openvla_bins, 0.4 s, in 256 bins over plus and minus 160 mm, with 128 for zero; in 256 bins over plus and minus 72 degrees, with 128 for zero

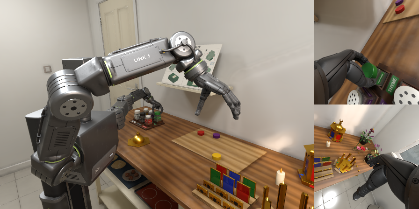R 162 23 565, 5 96 29, 96 3 -28, 81, tips 13 -10 103, 18 89 104, 3 90 105, -11 90 102, -24 88 86. L 4 69 1654, 6 96 28, -98 11 -17, 42, tips 13 -10 105, 21 -64 105, 6 -65 106, -8 -34 48, -18 -35 43. Base. Camera 1491, -5 -96 -29

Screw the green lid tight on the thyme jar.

128 128 128 128 128 128 255 128 128 128 128 128 128 128 128 128 128 128 128 128 128 128 127 128 128 125 78 113 151 128 134 128 128 123 128 128 123 128 128 128 128 128 128 128 128 128 128
